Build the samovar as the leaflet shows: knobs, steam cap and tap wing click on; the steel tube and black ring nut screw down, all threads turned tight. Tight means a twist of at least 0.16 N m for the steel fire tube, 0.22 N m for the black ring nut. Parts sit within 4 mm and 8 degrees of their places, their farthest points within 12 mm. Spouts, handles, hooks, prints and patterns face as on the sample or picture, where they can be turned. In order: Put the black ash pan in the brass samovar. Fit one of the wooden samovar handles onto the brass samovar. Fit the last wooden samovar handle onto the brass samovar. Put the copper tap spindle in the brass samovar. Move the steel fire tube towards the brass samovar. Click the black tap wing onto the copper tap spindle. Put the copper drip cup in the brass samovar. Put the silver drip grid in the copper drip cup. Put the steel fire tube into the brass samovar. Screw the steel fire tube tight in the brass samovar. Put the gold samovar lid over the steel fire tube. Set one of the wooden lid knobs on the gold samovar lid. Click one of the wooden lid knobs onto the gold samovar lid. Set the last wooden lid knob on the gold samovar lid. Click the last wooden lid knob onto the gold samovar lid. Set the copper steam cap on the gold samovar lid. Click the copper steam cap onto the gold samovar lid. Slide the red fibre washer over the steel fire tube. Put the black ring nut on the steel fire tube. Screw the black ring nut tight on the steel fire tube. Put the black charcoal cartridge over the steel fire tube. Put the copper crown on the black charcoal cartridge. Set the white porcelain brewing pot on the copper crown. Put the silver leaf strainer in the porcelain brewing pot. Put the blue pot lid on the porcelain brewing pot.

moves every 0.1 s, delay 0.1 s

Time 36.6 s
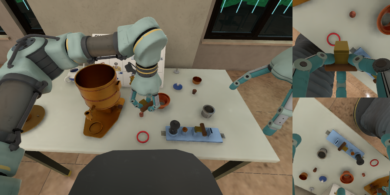C547 R576565304500600500400500490142t500418647i571541647m429541647e638527273 L501594326500600500531500595023t500520646i517491646m483490646e435546323

B509563482
B508557483
B506549485
B505540489
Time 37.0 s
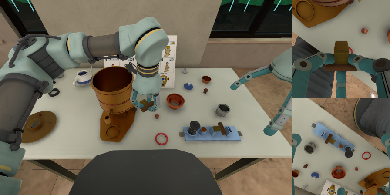C547 R577565304500600500400500490142t500418647i571541647m429541647e638527272 L501594326499600500531500595023t500520646i517491646m483490646e435546323

B504528492
B502514496
hold
hold
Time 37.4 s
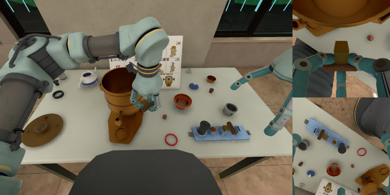C547 R577565304501600500400501490142t500418647i571541647m429541647e637527271 L502594326500600500531500595023t500520646i517491646m483490646e434546323

hold
Li485514490
hold
hold
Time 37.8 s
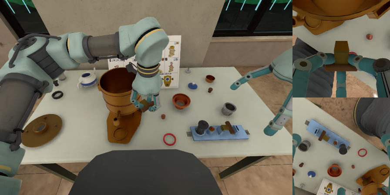C547 R576565304500600500400500491142t500418647i571541647m429541647e634527271 L501593326499600500531500595023t500520646i518491646m483490646e432546324

hold
hold
hold
hold
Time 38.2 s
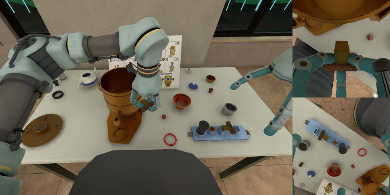C547 R577565304500600500400500490142t500418647i571541647m429541647e635527271 L501594326499600500531500595023t500521646i518491646m484491646e432546324

hold
L496498498500502500500
L493497497500505500500
L488494495500509500500
